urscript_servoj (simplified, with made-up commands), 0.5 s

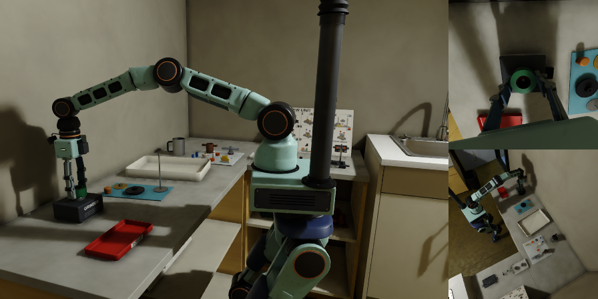R joints 9 64 22 51 -23 68 -172, 700 0 97, 0 -1 -100, 4 -100 1, 57. Torso joints 376. Camera 81 944 494, 11 -96 -24, -99 -12 1
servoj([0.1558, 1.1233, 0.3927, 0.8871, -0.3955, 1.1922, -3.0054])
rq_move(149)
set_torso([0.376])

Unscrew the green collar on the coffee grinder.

servoj([0.2097, 1.1522, 0.5317, 0.8801, -0.5161, 1.2197, -3.0027])
rq_move(177)
set_torso([0.377])
